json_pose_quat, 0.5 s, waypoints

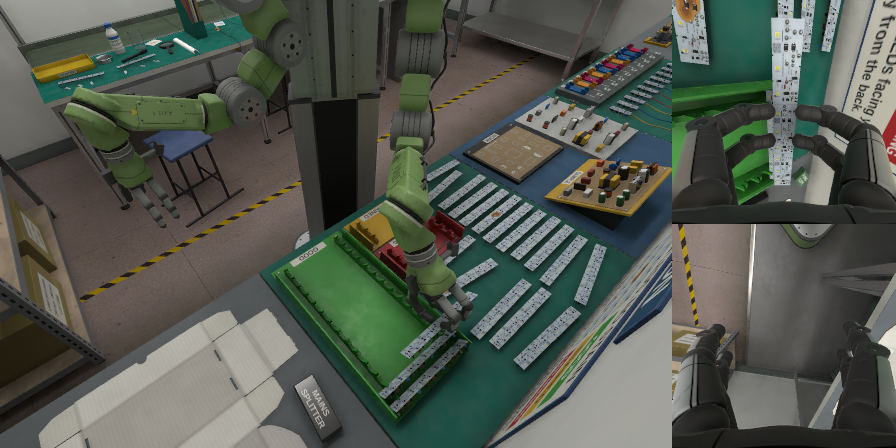R 277 -475 153, 0 0 -100, 67 74 0, 126, tips 18 -74 147, 18 74 147, -18 74 147, -18 -74 147. L 604 172 80, 44 31 -84, 69 49 54, 19, tips 18 18 130, 18 -17 130, -18 -17 130, -18 17 130. Base. Camera 914 -38 736, -67 1 -74, 7 100 -4
{"right": {"position": [0.277, -0.475, 0.153], "rotation": [0.000, -0.360, -0.933, 0.001], "gripper": 0.126, "thumb": [0.018, -0.074, 0.147], "index": [0.018, 0.074, 0.147], "middle": [-0.018, 0.074, 0.147], "ring": [-0.018, -0.074, 0.147]}, "left": {"position": [0.604, 0.172, 0.080], "rotation": [0.127, 0.441, 0.852, 0.251], "gripper": 0.019, "thumb": [0.018, 0.018, 0.130], "index": [0.018, -0.017, 0.130], "middle": [-0.018, -0.017, 0.130], "ring": [-0.018, 0.017, 0.130]}, "base": [0.000, 0.000, 0.000]}

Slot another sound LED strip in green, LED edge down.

{"right": {"position": [0.278, -0.475, 0.152]}, "left": {"position": [0.644, 0.118, 0.056], "rotation": [0.189, 0.421, 0.811, 0.360], "gripper": 0.015, "thumb": [0.018, 0.017, 0.129], "index": [0.018, -0.013, 0.128], "middle": [-0.018, -0.012, 0.128], "ring": [-0.018, 0.012, 0.128]}}
